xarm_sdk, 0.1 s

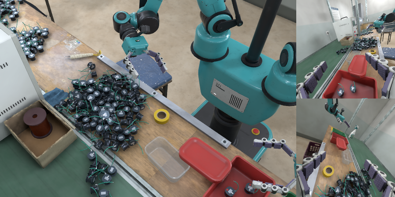R 418 -183 193, 33 91 -25, 92 -25 31, 116. L 494 260 216, 46 -87 -20, -88 -47 -2, 116. Camera 953 295 932, -47 -43 -77, -68 73 0
right.set_servo_cartesian([417.8, -183.4, 193.3, 129.4, -66.6, 123.2])
right.set_gripper_position(850)
left.set_servo_cartesian([494.4, 259.7, 216.0, -173.6, -78.4, -68.6])
left.set_gripper_position(850)

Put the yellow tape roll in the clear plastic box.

right.set_servo_cartesian([412.6, -161.7, 164.9, 138.9, -54.4, 118.9])
right.set_gripper_position(813)
left.set_servo_cartesian([496.3, 229.4, 183.4, -173.4, -69.5, -77.7])
